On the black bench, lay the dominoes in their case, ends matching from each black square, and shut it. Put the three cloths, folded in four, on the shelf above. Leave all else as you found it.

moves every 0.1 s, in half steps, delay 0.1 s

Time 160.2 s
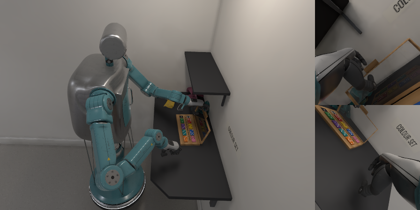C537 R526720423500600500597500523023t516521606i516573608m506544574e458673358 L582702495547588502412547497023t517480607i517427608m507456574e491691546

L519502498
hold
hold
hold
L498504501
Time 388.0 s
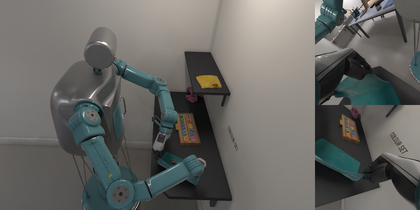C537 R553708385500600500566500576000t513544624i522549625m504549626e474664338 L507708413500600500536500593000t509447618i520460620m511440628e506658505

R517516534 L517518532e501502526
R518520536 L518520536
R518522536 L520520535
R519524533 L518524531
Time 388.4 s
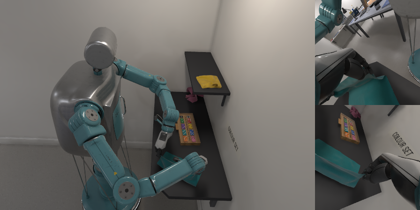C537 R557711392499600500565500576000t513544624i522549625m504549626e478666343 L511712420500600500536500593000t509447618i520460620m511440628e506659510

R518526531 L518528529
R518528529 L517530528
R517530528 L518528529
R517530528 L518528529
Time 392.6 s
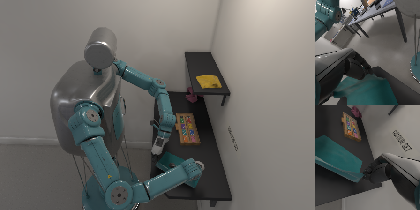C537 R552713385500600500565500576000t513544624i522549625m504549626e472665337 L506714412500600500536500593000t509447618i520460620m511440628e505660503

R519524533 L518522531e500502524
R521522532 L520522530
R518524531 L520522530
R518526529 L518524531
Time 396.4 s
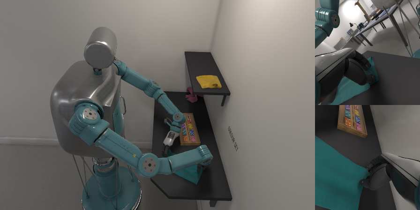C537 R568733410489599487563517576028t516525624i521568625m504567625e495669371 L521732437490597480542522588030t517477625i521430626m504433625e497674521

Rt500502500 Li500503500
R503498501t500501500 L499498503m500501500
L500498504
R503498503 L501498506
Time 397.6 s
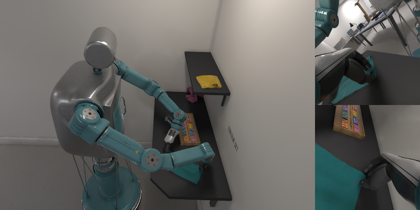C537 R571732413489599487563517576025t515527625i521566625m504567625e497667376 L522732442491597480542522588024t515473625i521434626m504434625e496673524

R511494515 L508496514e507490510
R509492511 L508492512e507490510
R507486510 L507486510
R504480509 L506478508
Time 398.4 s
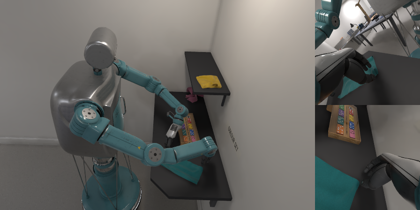C537 R574726418489599487563517576025t515527625i521566625m504567625e500664379 L525725446491597480542522588024t515473625i521434626m504434625e498670529

hold
hold
R495490489503504501500t500497500i500503500m500503500 L502498495502494499500t500505500i500495500m500495501
R491478475504508500500 L504496489502486499500t500511500i500489500m500489501
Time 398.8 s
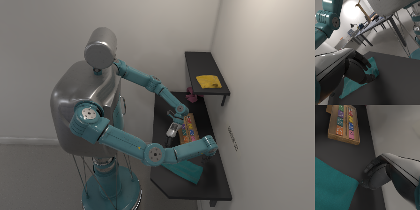C537 R574725418489599487563517576025t515527625i521566625m504567625e500663379 L525725446491597480541522588024t515473625i521434626m504434625e498669529

R486466460508514499500 L509494485504476500500t500514500i500486500m500486500
R484458450510518498500 L509494481506470499500
R482454445513520499500e470498424 L510492478506466499500
R480452445513520499500 L510492478506466499500
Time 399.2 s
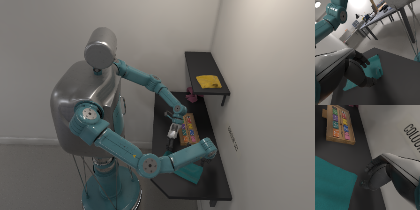C537 R571717409489599494571512569030t515524625i521569625m504569625e496665367 L527723443495598482525519595051t515486625i521420626m504420625e498669530

R478456446513520499500 L510492478506466499500
R476460447513520499500 L509492476504466500500e510484502
R471466445516522497500 L510492478504466500500
R468470444517524494500 L510492478506468499500
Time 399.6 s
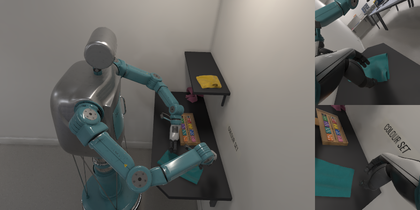C537 R566707398491599505581504558030t515524625i521569625m504569625e488664352 L529722438499599486499514599053t515487625i521419626m504419625e499666531

R466474443517524494500 L509494476506468499500
R464474444517524494500 L511496475504466500500
R462476445517526494500 L511498475504466500500
R463476447517524494500 L513502475505466502500
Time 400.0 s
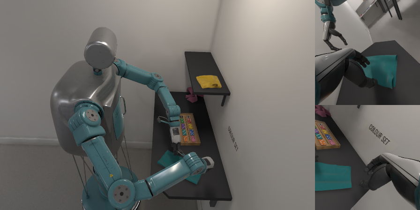C537 R559702386498598519590494542030t515524625i521569625m504569625e475665339 L531721433502599490476510596053t515487625i521419626m504419625e501664529

R470482457515520495500 L515504474503466503500
R480488470512514497500 L515506476503466503500
R491494484 L515506476505466502500
L515506474505466502500
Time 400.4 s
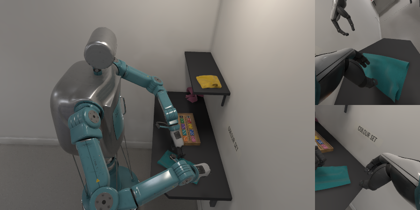C537 R553698378504596529595487529030t515524625i521569625m504569625e463663330 L535722428502600494452506588053t515487625i521419626m504419625e501667522

R500500500500500500500 L515506474503466503500
L515508474503466503500
L513510475505466502500e497506453
L512512477505466502500
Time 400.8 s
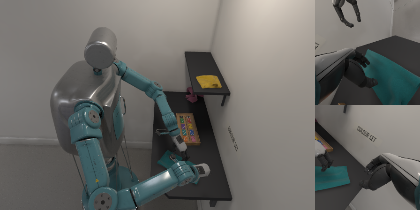C537 R553698378504596529595487529030t515524625i521569625m504569625e462662329 L538723422501600498432502573053t515487625i521419626m504419625e500670513

L513522479503470501500
L510532483503474501500
L506536489502480499500
L504532494500488500500e494504481
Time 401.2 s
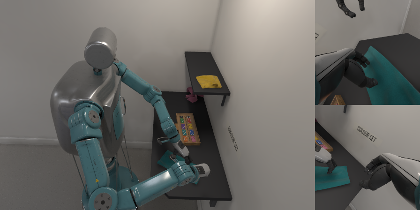C537 R553698378504596529595487529030t515524625i521569625m504569625e462662329 L540728418499600500418499557053t515487625i521419626m504419625e498672503

L503520497e500496491
hold
L500500500499500498500
hold
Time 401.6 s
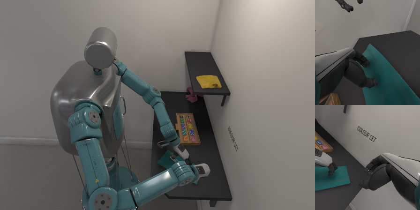C537 R553698378504596529595487529030t515524625i521569625m504569625e462662329 L540732418500600500416500554053t515487625i521419626m504419625e497673500

hold
L500506500
L500510500
L500508500
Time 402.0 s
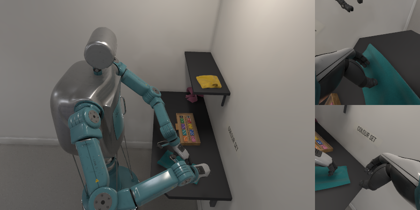C537 R553698378504596529595487529030t515524625i521569625m504569625e462662329 L540733418500600500416500554053t515487625i521419626m504419625e497673500

hold
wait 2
L500502500
L500504500
L500506500
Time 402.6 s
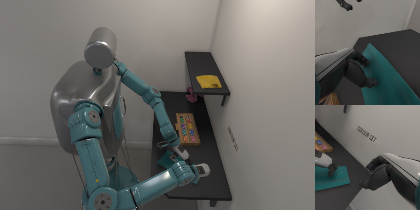C537 R553698378504596529595487529030t515524625i521569625m504569625e462662329 L540733418500600500416500554053t515487625i521419626m504419625e496673500

L500506500
L500506500
L500506500
L498508501
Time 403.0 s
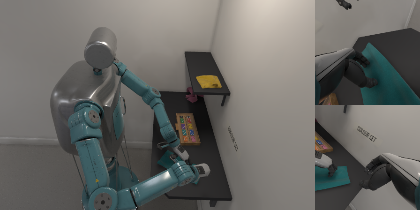C537 R553698378504596529595487529030t515524625i521569625m504569625e462662329 L540734418500600500416500554053t515487625i521419626m504419625e496674500

hold
Lt501493500i500505500m501505500
hold
hold
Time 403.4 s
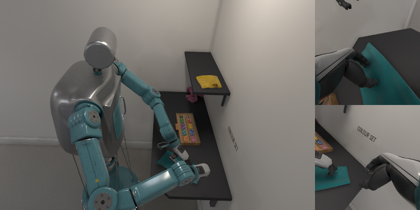C537 R553698378504596529595487529030t515524625i521569625m504569625e462662329 L540735418500600500416501554050t515486625i521421626m504421625e496674500

Lt500495500i500505500m500505500
Lt500495500i500505500
Li500506500m500504500
L501506502t501495500i500506500m500504500
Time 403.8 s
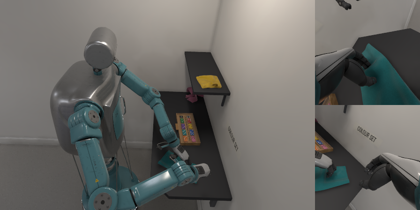C537 R553698378504596529595487529030t515524625i521569625m504569625e462662329 L540734417500600500416500554040t515481625i521426626m504427625e496674499

Lt501495500i500506500m500504501
Lt501495500i500506500m500504501
Lt500494500i500506500m500505500
L499508503t500494500i500506500m500506500
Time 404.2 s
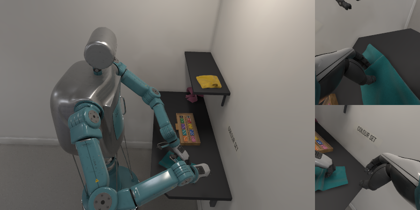C537 R553698378504596529595487529030t515524625i521569625m504569625e462662329 L540734417500600500416501554029t515477625i521432626m504432626e496674499

Lt500494500i500506500m500506500
Lt500494500i500506500m500505500
Lt500494500i500506500m500506500
Lt500494500i500506500m500505500
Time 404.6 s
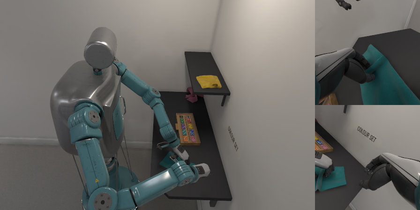C537 R553698378504596529595487529030t515524625i521569625m504569625e462662329 L540734417500600499416501554016t515470625i521439626m504439626e496674499

Lt501493500i500507500m500505500
Lt501493500i500507500m500506500
L501506502t500493499i500507499
Lt500493499i500508498m500506499
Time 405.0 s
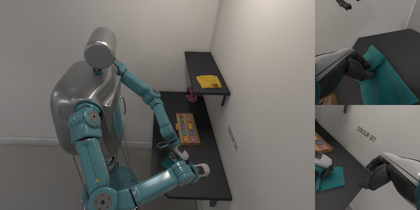C537 R553698378504596529595487529030t515524625i521569625m504569625e462662329 L540734417500600499416501554003t515464625i521447626m504445626e496674499

L499508503t500492499i500506498m500506499
R500500500 Lt500496499i500503499
Lm500506499
L500508504t502479493i498513495m500505497
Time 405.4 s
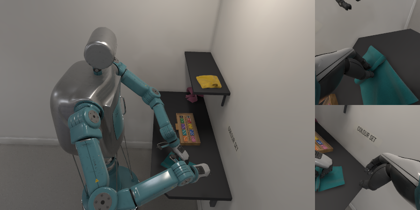C537 R553698378504596529595487529030t515524625i521569625m504569625e462662329 L540734417500600499416501554000t514464626i521449626m504449626e496674499

Lt505464484i497522489m501510494
Lt507453474i496529483m501513491
hold
hold
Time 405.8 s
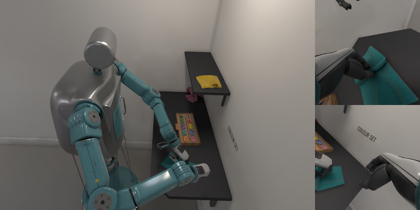C537 R553698378504596529595487529030t515524625i521569625m504569625e462662329 L540734418500600500416500554000t514463625i521450626m505449626e496674499

hold
hold
hold
hold
L501508502
hold
hold
hold
hold
L501506502
hold
hold
hold
L501508502
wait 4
L499506503
hold
hold
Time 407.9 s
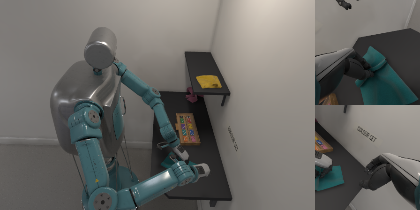C537 R553698378504596529595487529030t515524625i521569625m504569625e462662329 L540734418500600500416500554000t514463625i522450625m504450625e496674500

L501508502
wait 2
L500494500
L501488502e511486504
L501474502501498502500e520474504
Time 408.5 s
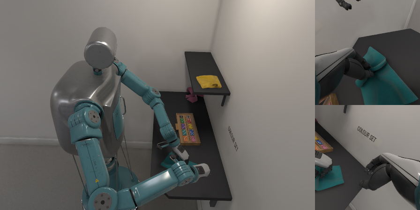C537 R553698378504596529595487529030t515524625i521569625m504569625e462662329 L540734418500600500416500554000t514463625i522450625m504450625e496674500

L500464500e519474507
L500458500e514480507
L500458500e511482506
L500458500
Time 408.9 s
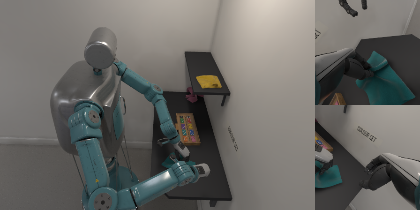C537 R553698378504596529595487529030t515524625i521569625m504569625e462662329 L540726418499600500415499553000t514463625i522450625m504450625e500669501

L500458500
L500458500
L500458500
L500458500
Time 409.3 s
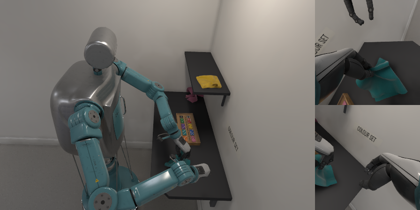C537 R553698378504596529595487529030t515524625i521569625m504569625e462662329 L540717418499600500415499553000t514463625i522450625m504450625e502666502

L500458500
L499460503
L497460508499498498500
L497460512498496495500e510484517
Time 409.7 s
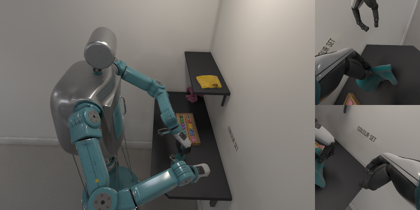C537 R553698378504596529595487529030t515524625i521569625m504569625e462662329 L540708418500600500415500553000t514463625i522450625m504450625e504662503

L494462516497496493500
L493464519497496493500
L493464519497496493500
L494472516498496495500
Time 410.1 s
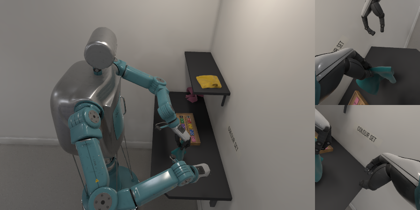C537 R553698378504596529595487529030t515524625i521569625m504569625e462662329 L539700422505600498414505550000t514463625i522450625m504450625e505660508

L496480511497496497500
L498490505
hold
L500500500
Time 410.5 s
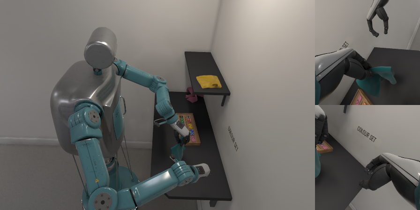C537 R553698378504596529595487529030t515524625i521569625m504569625e462662329 L538696424507600496413508548000t514463625i522450625m504450625e506659511

hold
hold
hold
hold
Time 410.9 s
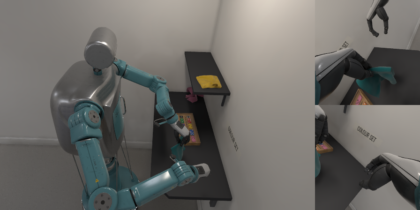C537 R553698378504596529595487529030t515524625i521569625m504569625e462662329 L538696424507600496413508548000t514463625i522450625m504450625e506659510

hold
hold
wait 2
L500490511499498498500
L498476525498498496500
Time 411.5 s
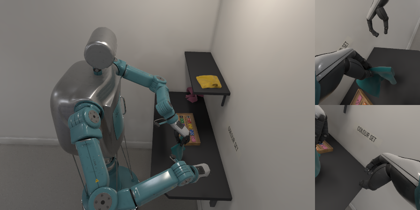C537 R553698378504596529595487529030t515524625i521569625m504569625e462662329 L538696424507600496413508548000t514463625i522450625m504450625e506659510

L497462538498496495500
L498452549497496493500
L498446554497494493500e505476550
L498448554497494493500
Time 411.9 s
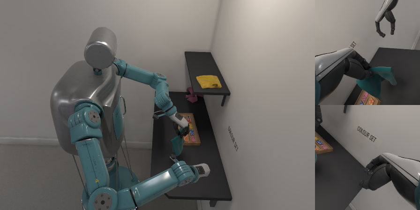C537 R553698378504596529595487529030t515524625i521569625m504569625e462662329 L538687433512599494412514545000t514463625i522450625m504450625e506657518

L498448554497494493500
L498448554499494492500
L496448554499496492500
L496448554497496493500
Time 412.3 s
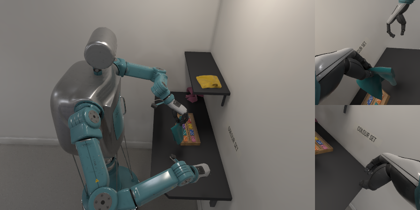C537 R553698378504596529595487529030t515524625i521569625m504569625e462662329 L538676444518598492411520541000t514463625i522450625m504450625e506653528

L499450555497494493500
L499454557497492493500e489476549
L498458560497492493500e484476553
L499458562499492492500
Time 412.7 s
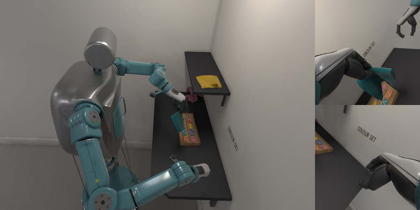C537 R553698378504596529595487529030t515524625i521569625m504569625e462662329 L537665456524596490411526536000t514463625i522450626m504450625e504648539

L498462564499492492500
L498462564499492492500
L500462564499492492500
L500460564496494491500
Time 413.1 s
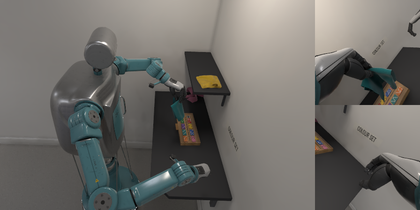C537 R553698378504596529595487529030t515524625i521569625m504569625e462662329 L537657470531595490411532531000t514462625i522450626m504450624e499644551

L500460564496492491500
L498462564499492492500
L500462564499492492500e457476555
L500462564499492492500
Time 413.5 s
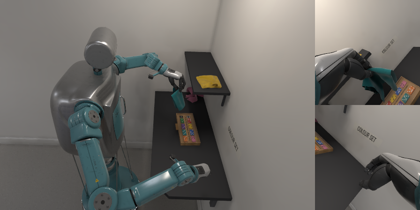C537 R553698378504596529595487529030t515524625i521569625m504569625e462662329 L537648484538592490411539525000t514462625i522450625m504450624e491641562

L501464565497492493500
L502468567498492495500
L504472568499490494500
L506474567500490496500
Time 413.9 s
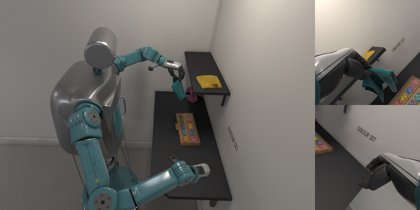C537 R553698378504596529595487529030t515524625i521569625m504569625e462662329 L538640498543590491412544519000t513462625i522450625m504450624e480636573

L507476569500490496500
L508476571500490496500
L508476571498490496500
L510478570498488496500
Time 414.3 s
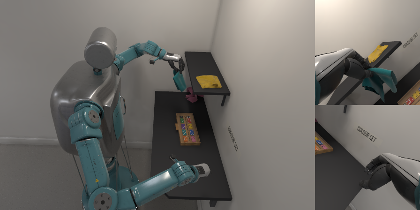C537 R553698378504596529595487529030t515524625i521569625m504569625e462662329 L539635514547588494413547513000t514462625i522450625m504450624e468633580

L512480567500488496500
L516482565500490496500
L529488559501492502500
L539496553500492509500
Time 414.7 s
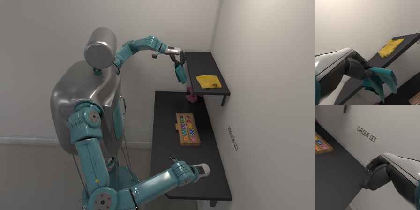C537 R553698378504596529595487529030t515524625i521569625m504569625e462662329 L542631528549587498413549506000t514462625i522450625m504450624e457630584

L541502537500494509500
L533504525501496506500
L518502512
L506500504501498502500
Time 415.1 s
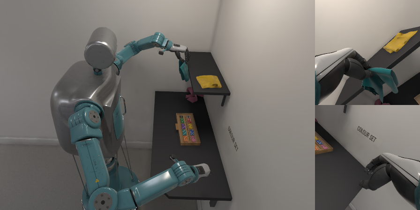C537 R553698378504596529595487529030t515524625i521569625m504569625e462662329 L550631535544590499410544502000t514462625i522450625m504450624e460631583

hold
hold
hold
hold
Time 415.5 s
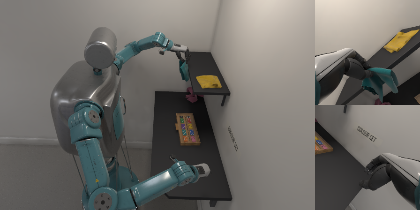C537 R553698378504596529595487529030t515524625i521569625m504569625e462662329 L550631536543590500410543502000t514462625i522450625m504450624e461631583

hold
hold
hold
hold
L503500501500500504500
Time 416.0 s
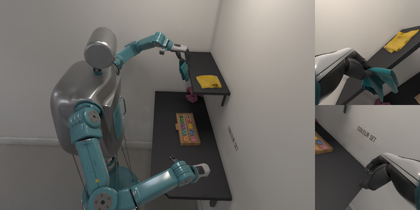C537 R553698378504596529595487529030t515524625i521569625m504569625e462662329 L550631536543590500410543502000t514462625i522450625m504450624e461631583

L506502499500500511500
L511502500499500518500e532496488
L513502501500500524500e544490480
L513500501501500526500
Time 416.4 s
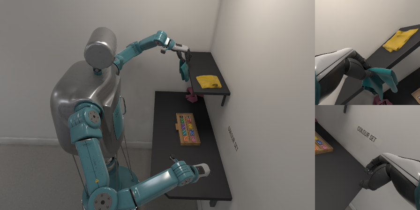C537 R553698378504596529595487529030t515524625i521569625m504569625e462662329 L551632536537593499407537502000t514462625i522450625m504450624e465631581

L514502498501500526500
L517504499501500526500
L522506499501500526500
L526506499500500524500
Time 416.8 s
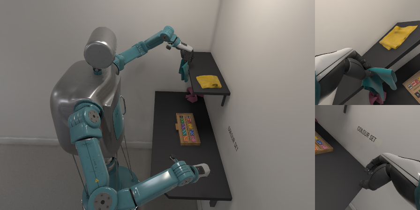C537 R553698378504596529595487529030t515524625i521569625m504569625e462662329 L554632536518598500402518502000t514462625i522450625m504450624e475629576

L528506498500500520500
L532508499501500513500
L535510500501498508500
L530508500
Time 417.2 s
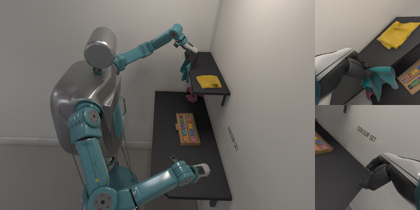C537 R553698378504596529595487529030t515524625i521569625m504569625e462662329 L559634535503600500400503503000t513462625i522450625m504450624e484628570

L522506499501500502500
L511502500
L504500500
hold
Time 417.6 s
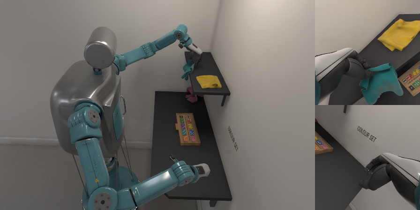C537 R553698378504596529595487529030t515524625i521569625m504569625e462662329 L564635535500600500400500502000t513462625i522450625m504450624e488627567

hold
hold
hold
hold
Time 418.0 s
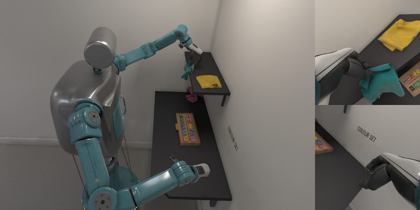C537 R553698378504596529595487529030t515524625i521569625m504569625e462662329 L564635535500600500400500502000t513462625i522450625m504450624e488627567

hold
hold
hold
hold
